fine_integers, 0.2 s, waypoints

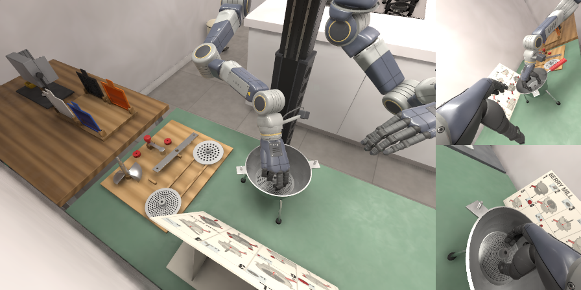R 520 240 98, 2 -1 -100, 70 72 1, 44, tips 15 17 124, 24 76 126, 6 76 125, -10 41 64, -21 39 57. L 405 444 277, 26 -23 -94, -69 63 -35, 96, tips 15 12 123, 21 -106 124, 4 -106 125, -13 -107 122, -28 -104 102. Base. Camera 916 357 710, -49 -43 -76, -60 80 -5
52016,24032,9768,11775,28936,16,4395,1502,1730,12415,2363,7624,12552,642,7626,12517,-969,4053,6356,-2117,3863,5684,40502,44381,27702,-11954,27060,-4828,9600,1501,1198,12309,2112,-10565,12424,397,-10618,12530,-1256,-10691,12154,-2815,-10436,10223,0,0,0

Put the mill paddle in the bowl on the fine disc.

52084,24036,11668,11778,28937,34,4425,1509,1702,12417,2350,7651,12555,638,7639,12513,-972,4063,6537,-2078,3877,5844,40501,44388,27703,-11954,27061,-4829,9600,1500,1195,12310,2112,-10563,12425,397,-10616,12531,-1257,-10692,12153,-2815,-10435,10223,1,4,-2
